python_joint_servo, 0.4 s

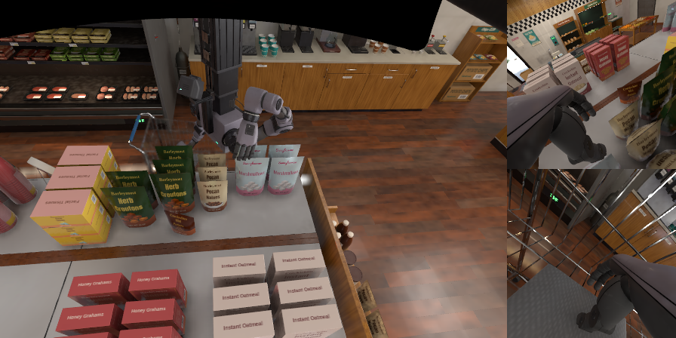R joints -17 23 44 -4 -52 128, 48 -586 608, -6 7 -100, -56 -83 -3, 50, tips 15 14 124, 23 79 125, 5 79 125, -14 80 122, -35 80 109. L joints 28 144 67 -54 101 -148, 252 487 1659, 13 -21 -97, -64 -76 8, 50, tips 15 -14 125, 23 -79 126, 5 -80 125, -14 -80 122, -35 -80 109. Torso joints 542. Base. Camera 701 1084 2407, -45 -48 -75, -78 62 7
right.servo_j([-0.299, 0.396, 0.773, -0.077, -0.906, 2.231])
right.gripper.move(0.050)
right.move_thumb(0.015, 0.014, 0.124)
right.move_index(0.023, 0.079, 0.125)
right.move_middle(0.005, 0.079, 0.125)
right.move_ring(-0.014, 0.080, 0.122)
right.move_little(-0.035, 0.080, 0.109)
left.servo_j([0.483, 2.510, 1.166, -0.948, 1.760, -2.577])
left.gripper.move(0.050)
left.move_thumb(0.015, -0.014, 0.125)
left.move_index(0.023, -0.079, 0.126)
left.move_middle(0.005, -0.080, 0.125)
left.move_ring(-0.014, -0.080, 0.122)
left.move_little(-0.035, -0.080, 0.109)
torso.move(0.542)
base.move(0.000, 0.000, 0.000)

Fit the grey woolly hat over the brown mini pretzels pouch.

right.servo_j([-0.266, 0.395, 0.705, -0.084, -0.869, 2.224])
right.move_thumb(0.015, 0.014, 0.125)
right.move_middle(0.005, 0.079, 0.126)
right.move_little(-0.035, 0.081, 0.109)
left.move_index(0.023, -0.079, 0.125)
left.move_middle(0.005, -0.079, 0.126)
left.move_little(-0.035, -0.081, 0.109)
